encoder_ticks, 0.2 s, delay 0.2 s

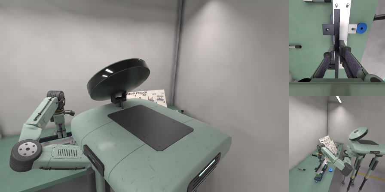R joints -81 108 63 112 -118 -106 -114, 593 136 1025, 0 0 -100, -97 26 0, 12. Torso joints 604. Base. Camera -350 326 1580, 69 -64 -33, -67 -74 3
1124,3282,2762,3319,703,837,747,12,604,0,0,2048

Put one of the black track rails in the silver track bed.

1124,3279,2768,3330,712,842,743,0,605,0,0,2048
